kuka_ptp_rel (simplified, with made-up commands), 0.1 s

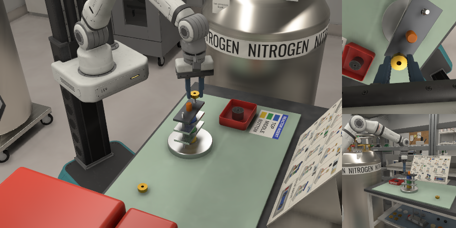R joints -1 34 79 0 68 -146, 668 14 184, -1 0 -100, -54 -84 0, 28. Torso joints 496. Base. Camera 1519 -741 900, -65 50 -57, 64 77 -5

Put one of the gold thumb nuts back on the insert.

PTP_REL {A1 -0.01, A2 0.14, A3 0.01, A4 -0.01, A5 -0.15, A6 0.01}
GRIP(16.4)
